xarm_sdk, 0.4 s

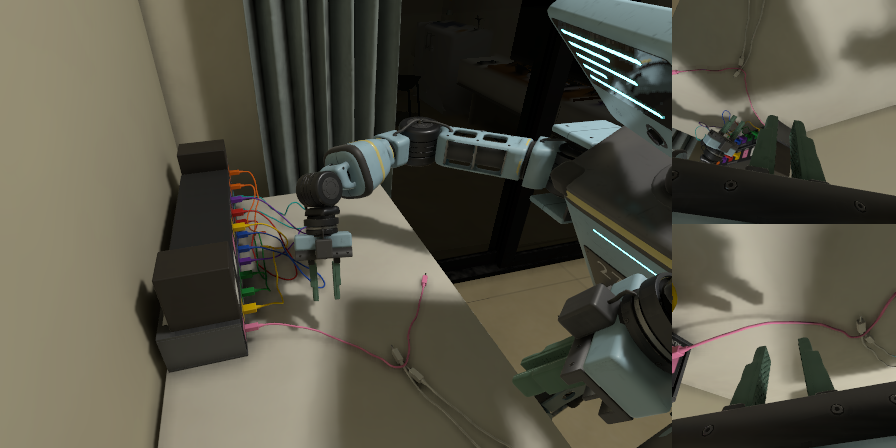R 613 -229 871, 8 50 -86, -99 14 0, 31. L 488 159 1092, 30 -41 -86, 80 60 -1, 14. Base. Camera 725 345 1433, -19 -81 -56, -97 24 -2
right.set_servo_cartesian([612.9, -228.6, 871.3, -179.7, 30.3, -98.0])
right.set_gripper_position(237)
left.set_servo_cartesian([488.0, 158.5, 1091.9, -179.6, 30.3, 126.8])
left.set_gripper_position(112)
base.move(0.0, 0.0, 0.0)

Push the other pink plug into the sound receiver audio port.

right.set_servo_cartesian([571.1, -232.5, 872.1, -180.0, 30.3, -68.6])
left.set_servo_cartesian([487.9, 158.7, 1091.8, -179.5, 30.2, 126.8])
base.move(0.2, 0.0, 0.0)
